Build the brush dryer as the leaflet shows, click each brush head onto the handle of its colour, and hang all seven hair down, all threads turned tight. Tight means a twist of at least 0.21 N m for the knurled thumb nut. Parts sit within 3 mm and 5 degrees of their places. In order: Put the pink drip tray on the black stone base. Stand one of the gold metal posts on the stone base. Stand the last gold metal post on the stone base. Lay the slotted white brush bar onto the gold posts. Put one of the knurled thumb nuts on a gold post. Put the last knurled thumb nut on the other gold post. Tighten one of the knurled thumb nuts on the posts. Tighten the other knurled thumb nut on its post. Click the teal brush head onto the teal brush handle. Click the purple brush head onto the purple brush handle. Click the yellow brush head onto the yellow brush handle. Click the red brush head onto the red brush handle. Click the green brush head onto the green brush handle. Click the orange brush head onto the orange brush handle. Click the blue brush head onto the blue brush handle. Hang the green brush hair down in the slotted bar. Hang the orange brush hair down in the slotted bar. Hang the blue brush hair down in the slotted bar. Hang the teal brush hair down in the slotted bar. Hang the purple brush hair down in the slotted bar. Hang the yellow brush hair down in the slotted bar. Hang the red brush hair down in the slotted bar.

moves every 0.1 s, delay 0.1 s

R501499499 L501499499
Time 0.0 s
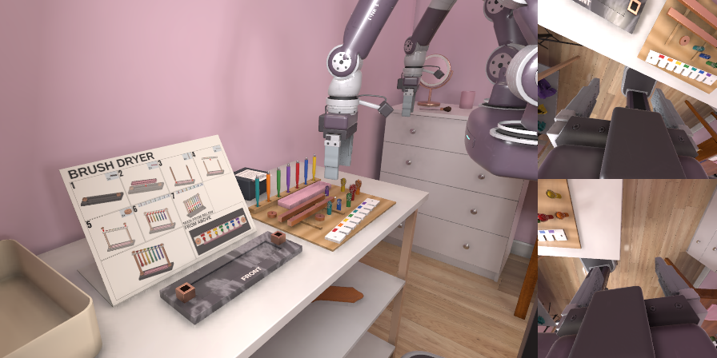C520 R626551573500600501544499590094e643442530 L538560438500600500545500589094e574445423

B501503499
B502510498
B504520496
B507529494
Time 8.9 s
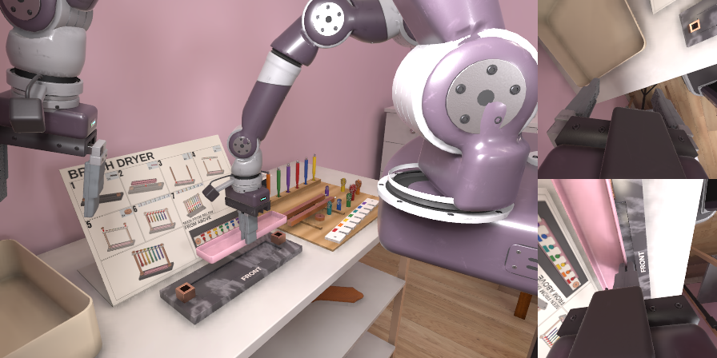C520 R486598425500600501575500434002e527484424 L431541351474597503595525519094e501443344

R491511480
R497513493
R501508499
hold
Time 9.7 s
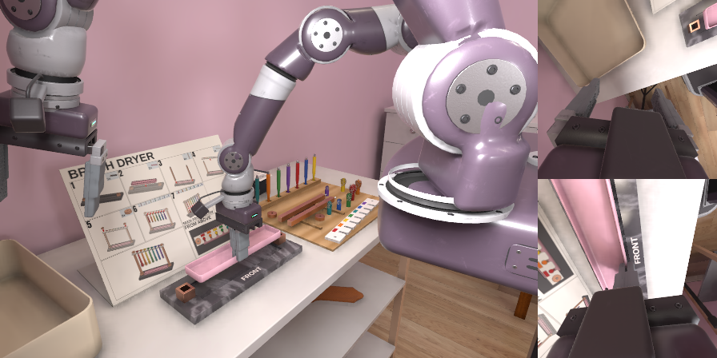C520 R482603418500600500575500434002e525490418 L431541351474597503595525519094e501443344

R502511498
R502511499
R502509500
R501506500
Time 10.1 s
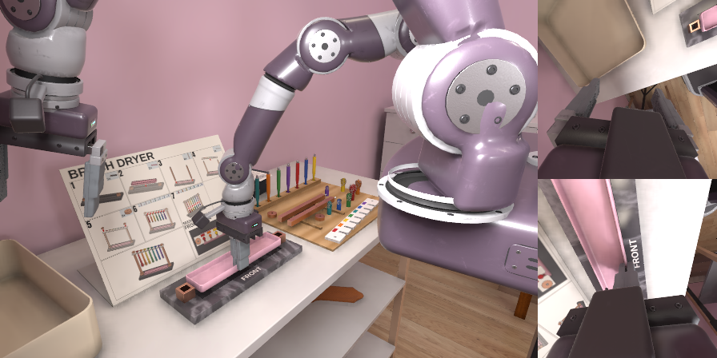C520 R483609417500600500575500434002e524495417 L431541351474597503595525519094e501443344

hold
hold
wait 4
R502499501
hold
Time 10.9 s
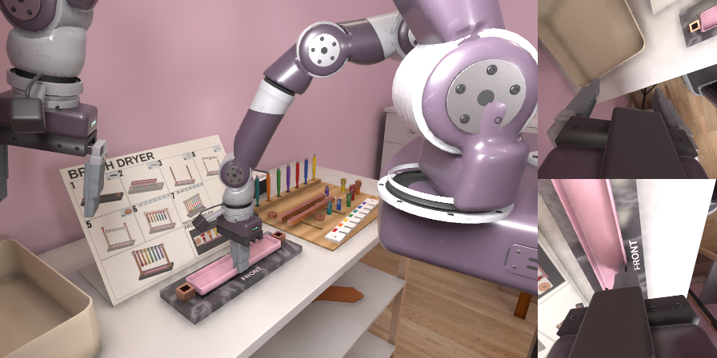C520 R483610417500600500575500434002e524496417 L431541351474597503595525519094e501443344

hold
hold
R501500501
R501501501
R501503500
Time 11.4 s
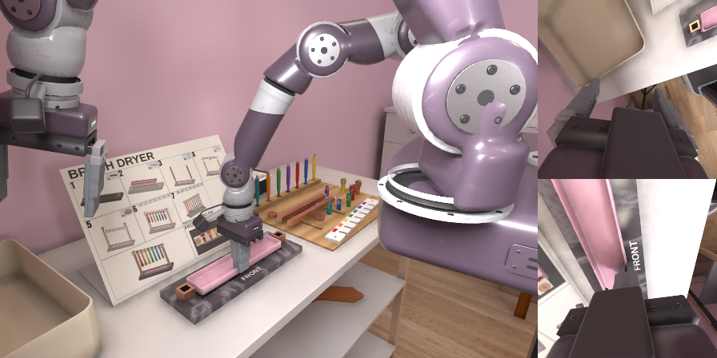C520 R483610417500600500575500434002e524497418 L431541351474597503595525519094e501443344

R501503500
R501503500
R501504500
R501505500
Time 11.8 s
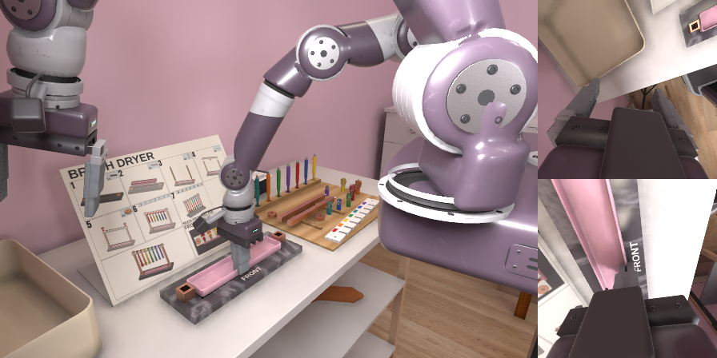C520 R483611417500600500575500434002e524497418 L431541351474597503595525519094e501443344

hold
hold
R501500500
R501495500
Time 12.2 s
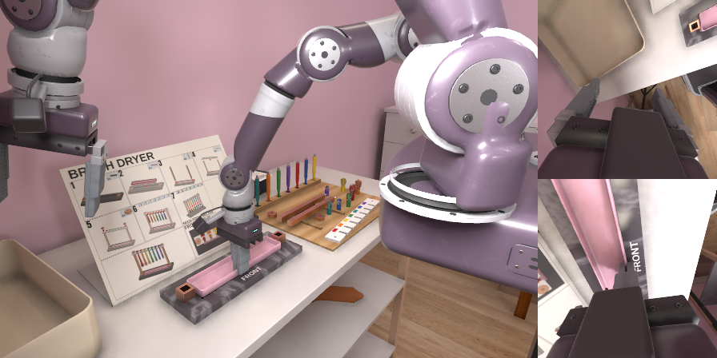C520 R483611417500600501575500434002e524498417 L431541351474597503595525519094e500443345

R501492500
R502494500
hold
hold
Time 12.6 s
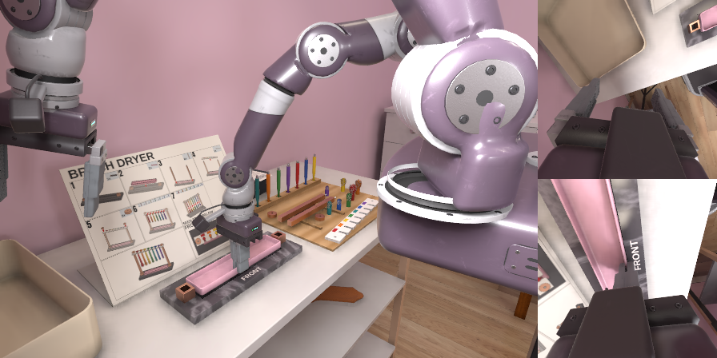C520 R483610417500600500575500434002e524496417 L431541351474597503595525519094e501443344

hold
R501501500
R501503500
R501503500
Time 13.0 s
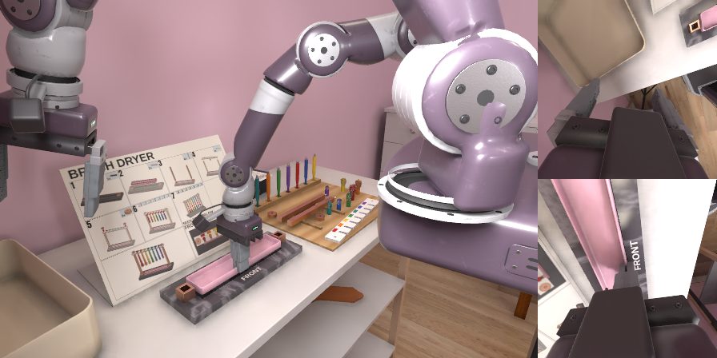C520 R483610417500600500575500434002e524496418 L431541351474597503595525519094e501443344

R501503500
R501504500
R501505500
hold
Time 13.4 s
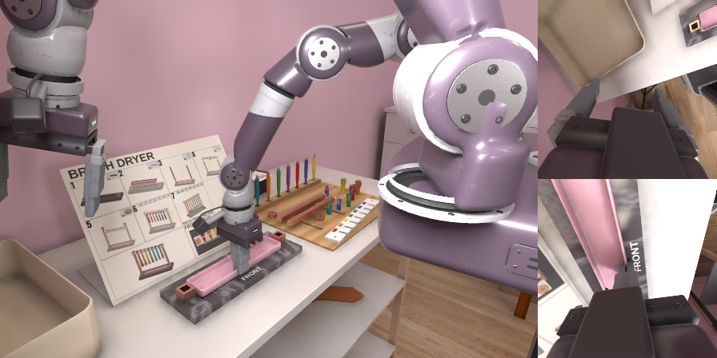C520 R483611417500600501575500434002e524498417 L431541351474597503595525519094e501443344

R501502500500500500500
hold
hold
R502500500500500500526
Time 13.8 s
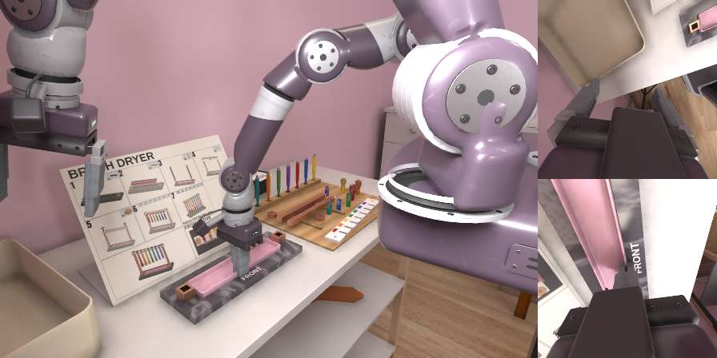C520 R483612417500600500575500434002e524499417 L431541351474597503595525519094e501443345

hold
hold
hold
R501497501
R501488501
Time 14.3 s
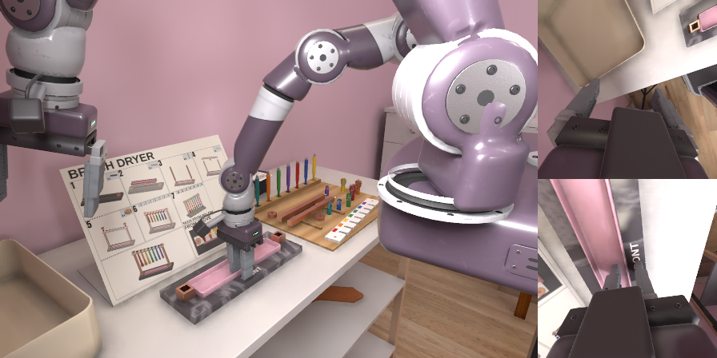C520 R483613417500600500575500434028e524499417 L431541351474597503595525519094e501443344

R503479505
R511479520
R519483537499500501500
R523489549498500501500
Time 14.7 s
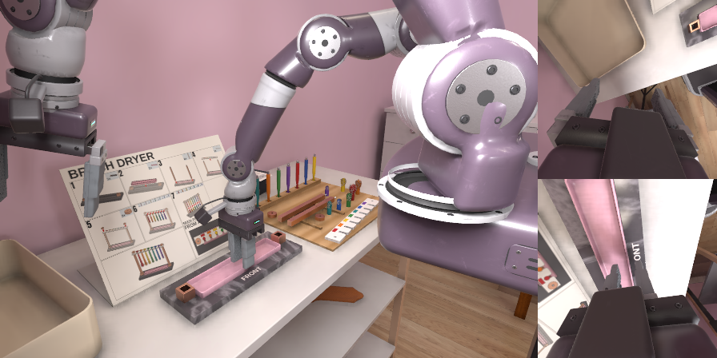C520 R484606421500600500575501434028e525492420 L431541351474597503595525519094e501443344

R526494554498500501500
R527497554499500501500
R526498554499500501500
R526499554499500501500
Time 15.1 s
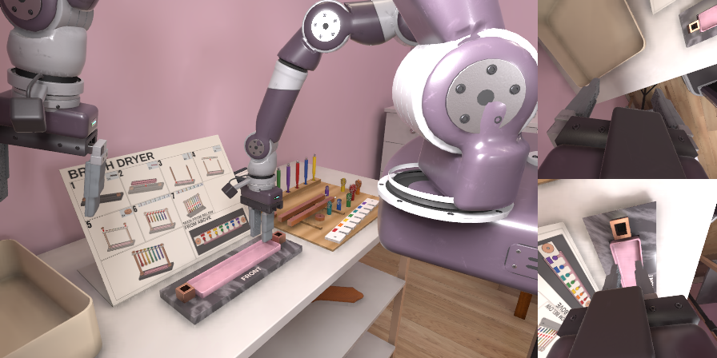C520 R496603446497600497575500434028e532485441 L431541352474597503595525519094e501443344

R526500554499500501500
R527501556499500501500
R527502556499500501500
R526502552499500501500
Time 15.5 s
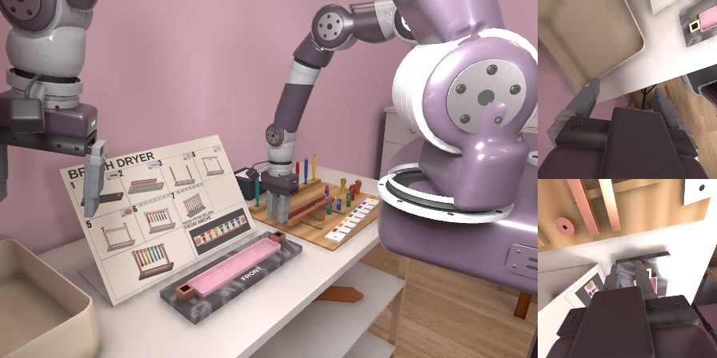C520 R505603467495600495575500434028e538485454 L431541351474597503595525519094e501443344

R524503549
R520503543500500501500
R518504537500500501500
R514503528500500501500
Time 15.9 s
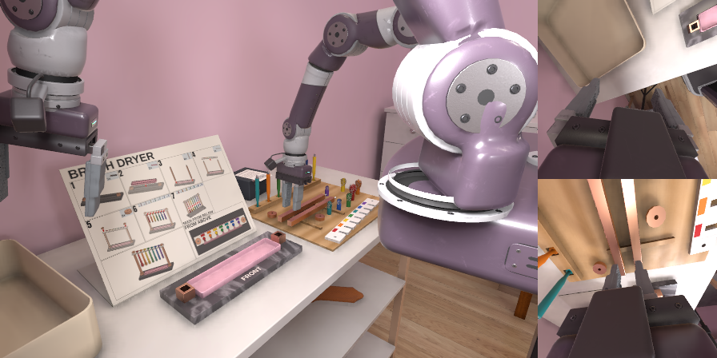C520 R515604488494600493575500434028e546488468 L431541352474597503595525519094e501443344

R510502522
R507501515
R505501509
R503500504
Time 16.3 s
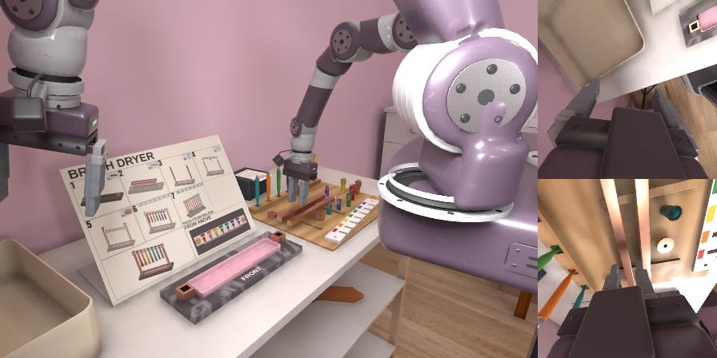C520 R520606499493599492575500434028e551491474 L431541352474597503595525519094e501443344

R502499501500500500500
R501499500
hold
hold
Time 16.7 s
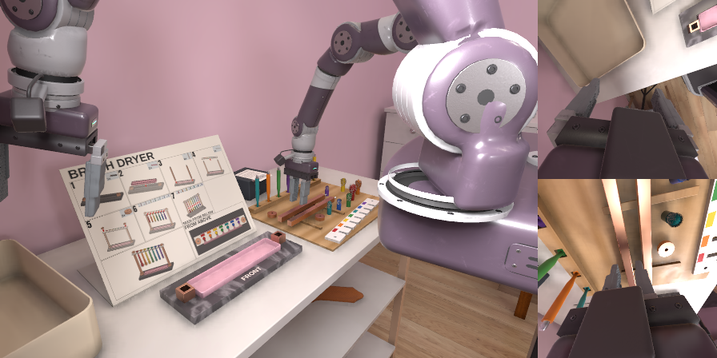C520 R521606500493599492575500434028e551492474 L431541351474597503595525519094e501443344

hold
R500499499
hold
hold
R501499499
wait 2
R501506500
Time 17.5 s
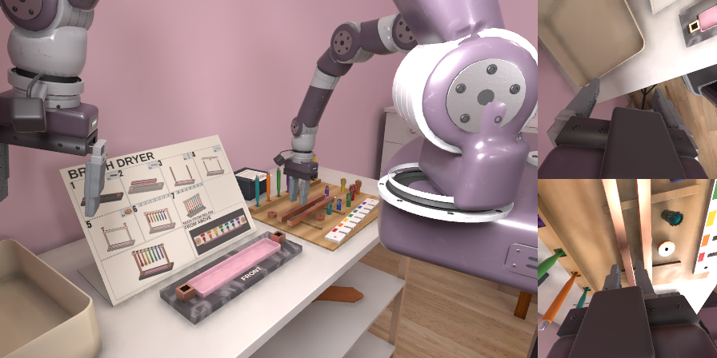C520 R520606499493599493575500434028e551492474 L431541352474597503595525519094e501443344

R501513500
R501514500
R501512500
R502510499
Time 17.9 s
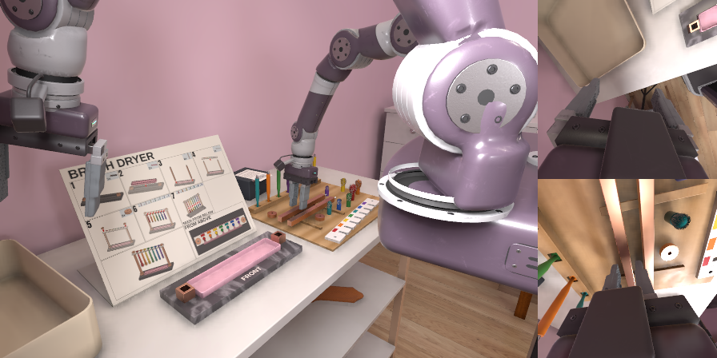C520 R520610500493599492575500434028e551496475 L431541352474597503595525519094e501443344

R502507499
hold
hold
R500499500
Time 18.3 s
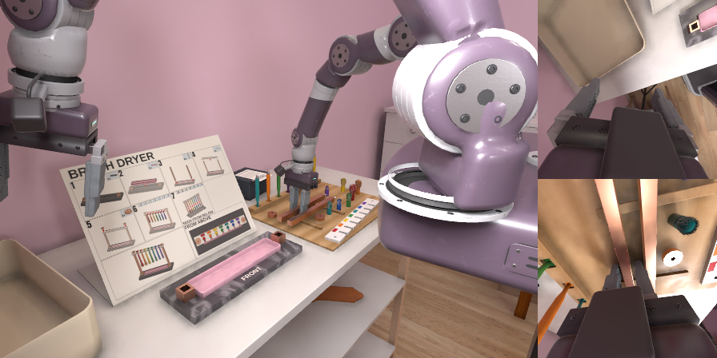C520 R521614499493599492575500434028e550499475 L431541351474597503595525519094e501443344

hold
R501499500500500500472
hold
hold
hold
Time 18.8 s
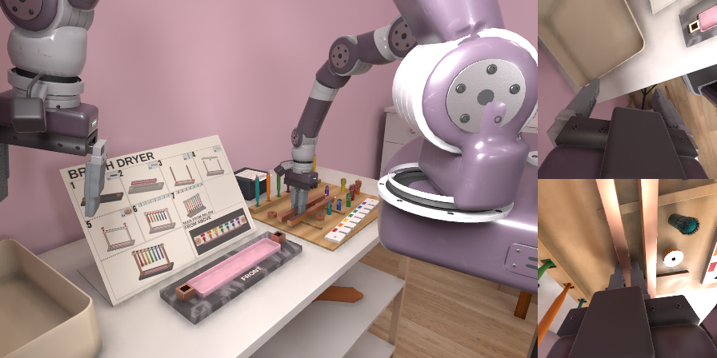C520 R521614500493599492575500434015e550499475 L431541352474597503595525519094e501443344

R501497499
R501488499
R499478497501499501500
R491470487505495504500
R483467474509489508500
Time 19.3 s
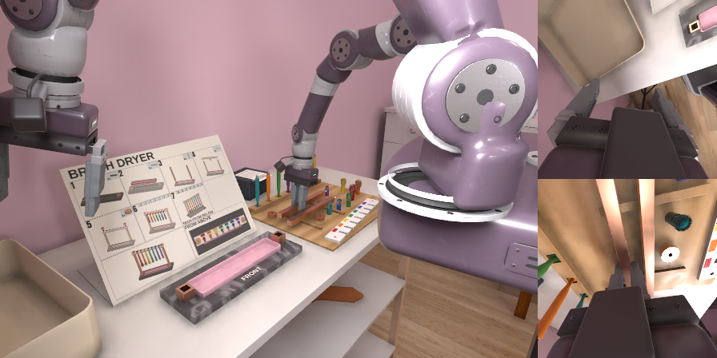C520 R520609499492599493576501435015e551494474 L431541352474597503595525519094e501443344

R475470463513484511500
R471476456516481512500
R470479455518481512500
R472481457518482511500
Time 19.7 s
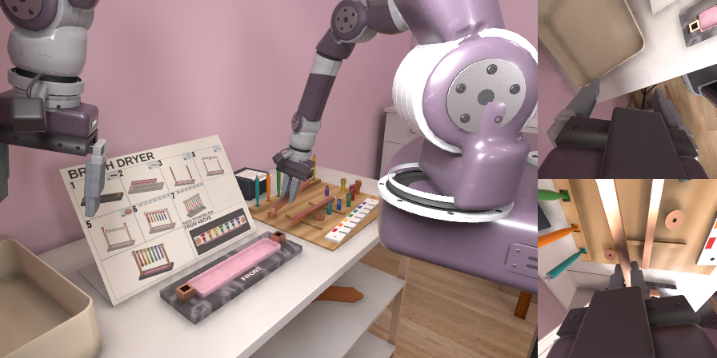C520 R510597484477597509586525455015e549480459 L431541351474597503595525519094e501443344

R471481455519482510500
R469480454521481509500e509503451 Le498501500
R468480453523482509500e501502455
R468480453524483508500
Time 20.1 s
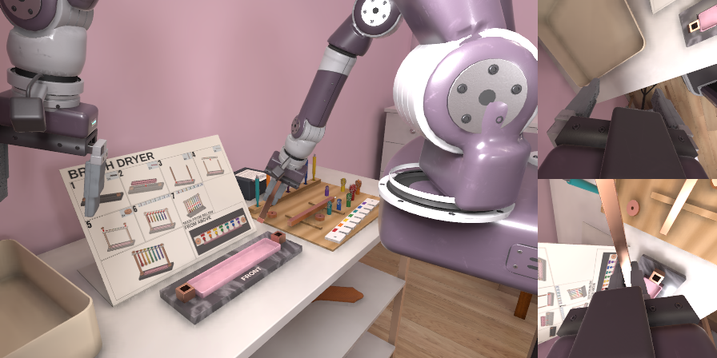C520 R496589464458586528588546491015e554479436 L431540351474597503595525519094e501443344

R466479452525484507500
R467480452526485506500
R469480452527486505500
R469480452528487504500
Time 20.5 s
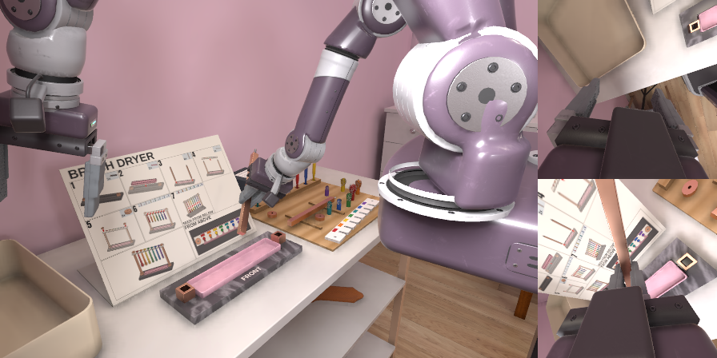C520 R480579441440564547580550534015e547482412 L431541351474597503595525519094e500443345

R469480452528489503500
R470481453528491502500
R472482455527493502500
R475484458526495502500
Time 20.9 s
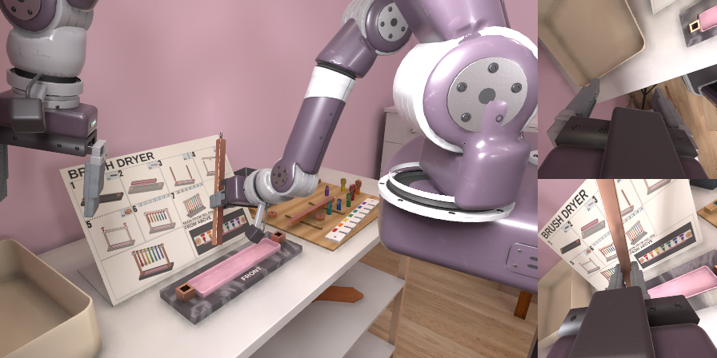C520 R468572422431542558572534561015e542488399 L431541351474597503595525519094e500443345

R478486462523496501500
R480488465521497501500
R485490474516497501500
R491493484510498500500
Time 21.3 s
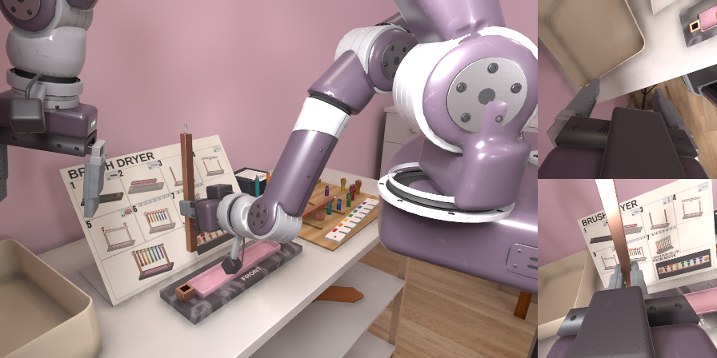C520 R458566405427518566568511572015e539502386 L431541351474597503595525519094e501443345

R494495490506499500500
R496497493505499501500
R499498496
hold
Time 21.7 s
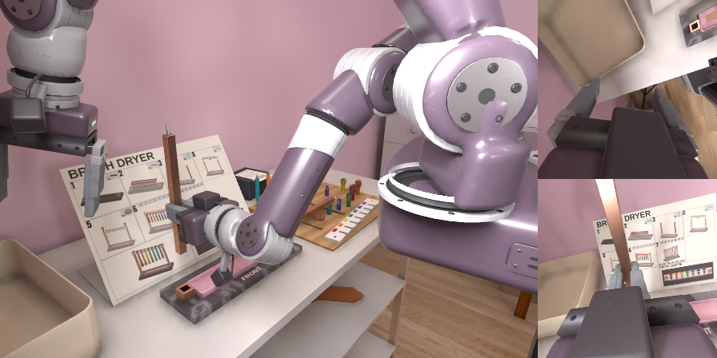C520 R454564399426510566567501574015e538508382 L431541351474597503595525519094e501443345

R501498500
R501499501500500500500
hold
R502502500e501505501 L502502500e500505499
R502509500e501513500 L502510500e500512499
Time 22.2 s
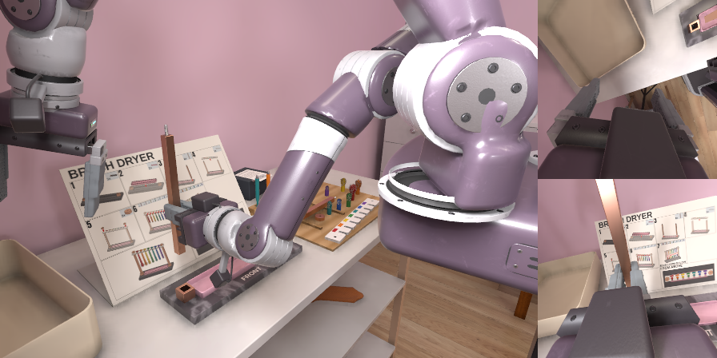C520 R454564398426509566566501575015e538508382 L431541351474597503595525519094e501443345

R501518500e500520500 L502518500e499519500
R501523500e499525500 L501523501e498522500
R501524501e500526500 L501524501e497523500
R501521501e500522500 L501521500e499522500
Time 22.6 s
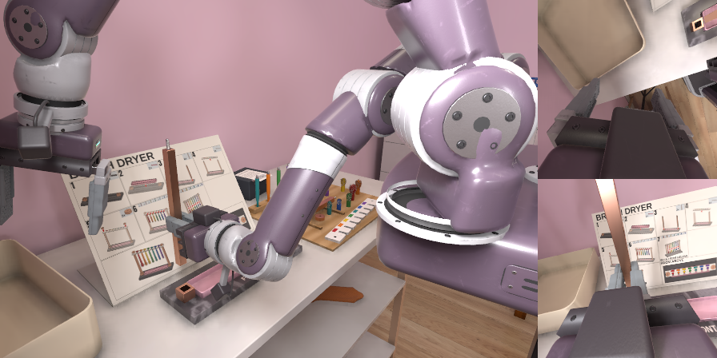C520 R454572398426510566567501575015e538516383 L431548351474597503595525519094e500450345

R502520500e500521500 L502519500e500522499
R502516500e500518500 L502516500e502520499
R502509500e500512500 L502509500e502515499
hold
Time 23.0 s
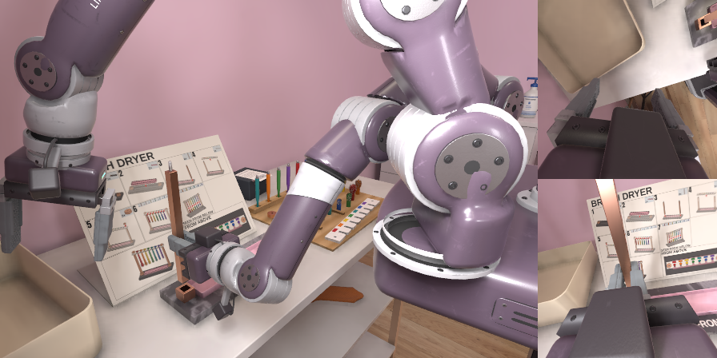C520 R454581398425510566566501575015e539526383 L431558351474597503595525519094e501461345

hold
hold
hold
hold
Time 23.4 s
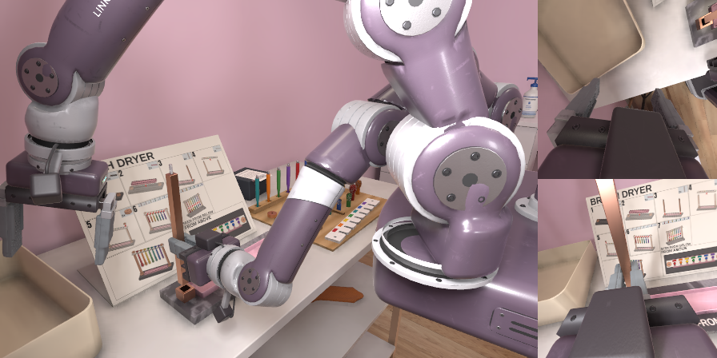C520 R454581398426509566567501575015e539526383 L431558351474597503595525519094e501461345

R502503500
R503505499500499500500
R503504499
hold
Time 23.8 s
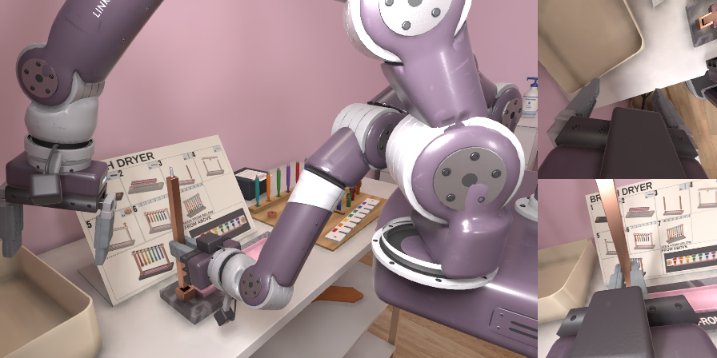C520 R455583398425510566566501575015e539527382 L431558351474597503595525519094e501461345

hold
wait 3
R502498501
hold
hold
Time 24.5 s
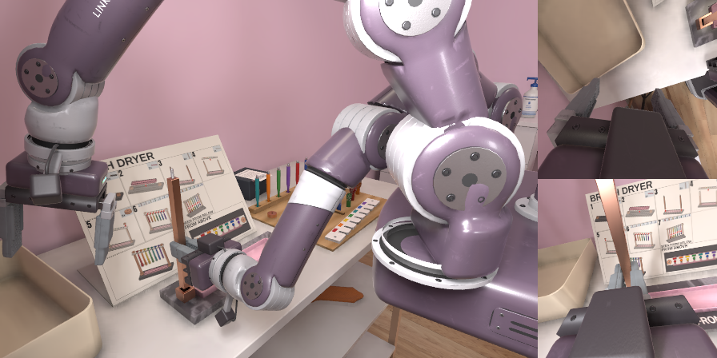C520 R455583398425510565566501575015e539527383 L431558351474597503595525519094e501461345

hold
R502499499499500500500
hold
R501501499
R501504500
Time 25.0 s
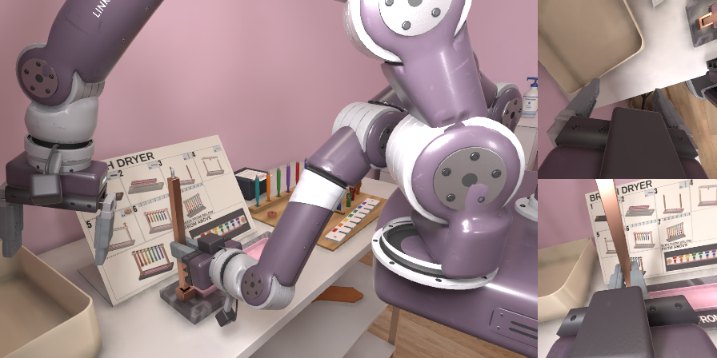C520 R455583398425510565566502575015e539526382 L431558351474597503595525519094e501461345

R501506500
R502508501
R502512500
R502513500
